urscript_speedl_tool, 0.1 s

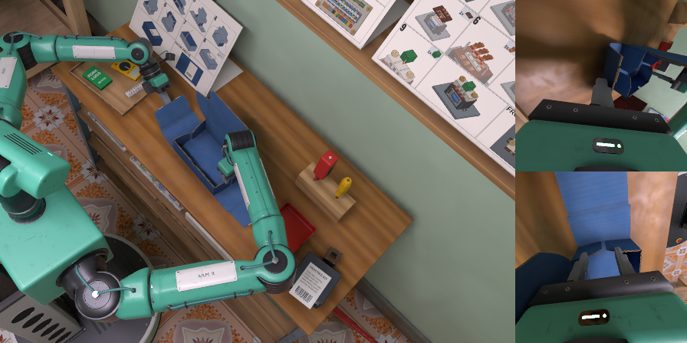R 106 1370 650, -1 100 1, -76 0 -65, 51. L -111 1389 893, 47 71 -53, 46 -70 -54, 0. Base. Camera 1446, 12 89 43, 99 -13 0

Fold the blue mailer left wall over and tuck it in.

speedl(in_tool([0.000, 0.000, 0.000, 0.00, 0.00, 0.00]), a=5) # right
rq_move(131) # right
speedl(in_tool([-0.003, -0.055, 0.082, 0.11, -0.05, -0.05]), a=5) # left
rq_move(255) # left
set_base([0.000, 0.000, 0.00])
